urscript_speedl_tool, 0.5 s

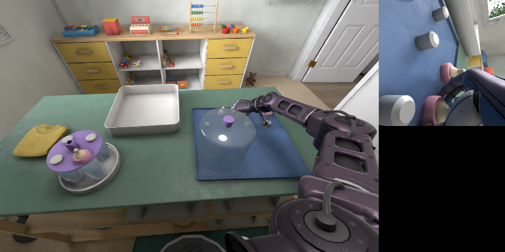R 255 524 567, 15 87 47, -95 0 31, 39, tips 13 13 104, 17 65 105, 3 66 105, -11 60 102, -23 62 92. Base. Head -24 47. Camera 547, 0 73 68, 100 0 0

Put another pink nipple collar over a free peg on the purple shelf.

speedl(in_tool([-0.039, 0.036, -0.084, 0.00, 0.00, 0.00]), a=5)
rq_move(177)
set_thumb([0.000, 0.000, 0.000])
set_index([0.001, -0.003, 0.000])
set_middle([0.000, -0.003, 0.001])
set_ring([0.000, 0.000, 0.000])
set_little([0.000, 0.000, 0.000])
set_base([0.000, 0.000, 0.000])
set_head([0.00, 0.00])
